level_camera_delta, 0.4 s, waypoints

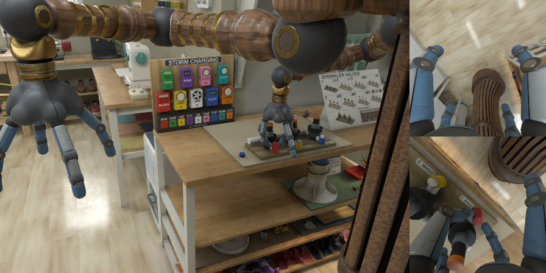R 301 562 1197, 1 100 0, -94 1 -34, 33, tips 0 -26 179, 131 0 169, 0 26 179, -133 0 168. L -293 313 550, 0 100 0, -65 1 76, 195, tips 0 110 179, 110 0 179, 0 -110 179, -110 0 179. Camera 639, 0 41 91, 100 0 0

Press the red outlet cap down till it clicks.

R500487500500500500493t500505500i515500489m500496500r488500490 L500500500
